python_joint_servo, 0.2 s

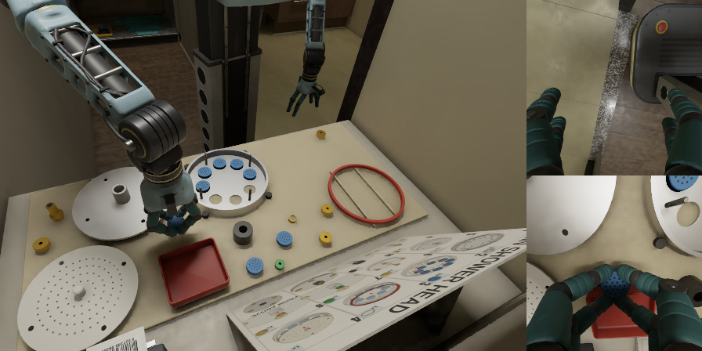R joints 51 78 -78 95 79 -64 -56, 407 -440 870, 1 0 -100, 26 97 0, 3, tips 19 -9 129, 19 10 129, -19 7 128, -19 -8 129. L joints -61 32 -14 97 5 -32 120, 0 309 640, 0 0 -100, 0 -100 0, 112, tips 19 66 131, 19 -66 131, -19 -66 131, -19 66 131. Torso joints 784. Base. Camera 743 -527 1358, -52 45 -73, 59 80 8
right.servo_j([0.898, 1.369, -1.369, 1.666, 1.378, -1.122, -0.979])
right.gripper.move(0.003)
right.move_thumb(0.019, -0.009, 0.129)
right.move_index(0.019, 0.010, 0.129)
right.move_middle(-0.019, 0.007, 0.128)
right.move_ring(-0.019, -0.008, 0.129)
left.servo_j([-1.056, 0.563, -0.238, 1.701, 0.096, -0.564, 2.095])
left.gripper.move(0.112)
left.move_thumb(0.019, 0.066, 0.131)
left.move_index(0.019, -0.066, 0.131)
left.move_middle(-0.019, -0.066, 0.131)
left.move_ring(-0.019, 0.066, 0.131)
torso.move(0.784)
base.move(0.000, 0.000, 0.000)

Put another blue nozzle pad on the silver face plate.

right.servo_j([0.899, 1.342, -1.356, 1.835, 1.296, -1.187, -0.577])
right.gripper.move(0.000)
right.move_thumb(0.019, -0.005, 0.128)
right.move_index(0.019, 0.005, 0.127)
right.move_middle(-0.019, 0.002, 0.126)
right.move_ring(-0.019, -0.002, 0.126)
